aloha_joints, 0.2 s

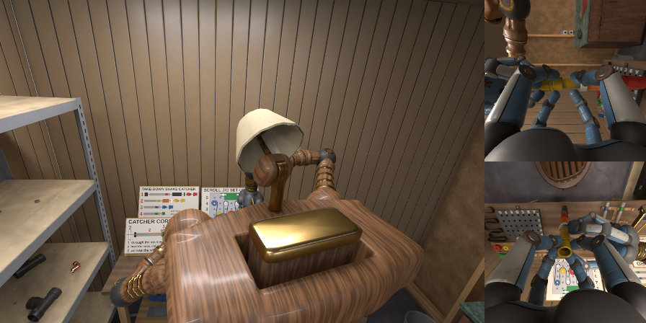R joints 42 108 -75 139 112 -86 69, 405 -83 412, 0 -1 -100, 87 49 0, 19, tips 0 -20 177, 17 9 176, -10 19 177, -19 -9 177. L joints 56 47 -92 118 132 -66 -26, 411 -68 350, -50 -86 0, -61 36 -70, 41, tips 0 28 176, 30 2 176, -3 -33 177, -29 -2 177. Torso joints 433. Base. Camera -453 298 1127, 86 -33 -39, -33 -94 5
[0.982, 0.819, -1.598, 2.053, 2.300, -1.151, -0.448, 0.21, 0.000, 0.028, 0.176, 0.030, 0.002, 0.176, -0.003, -0.033, 0.177, -0.029, -0.002, 0.177, 0.737, 1.883, -1.308, 2.425, 1.963, -1.508, 1.197, 0.10, 0.000, -0.020, 0.177, 0.017, 0.009, 0.176, -0.010, 0.019, 0.177, -0.019, -0.009, 0.177, 0.433, 0.000, 0.000, 0.000]

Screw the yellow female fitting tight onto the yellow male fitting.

[0.999, 0.823, -1.581, 2.033, 2.320, -1.191, -0.457, 0.32, 0.000, 0.039, 0.178, 0.039, 0.000, 0.178, 0.000, -0.043, 0.178, -0.041, 0.000, 0.178, 0.740, 1.878, -1.311, 2.428, 1.957, -1.504, 1.195, 0.02, 0.000, 0.003, 0.162, -0.010, -0.007, 0.157, 0.004, -0.014, 0.155, 0.014, 0.004, 0.154, 0.433, 0.000, 0.000, 0.000]
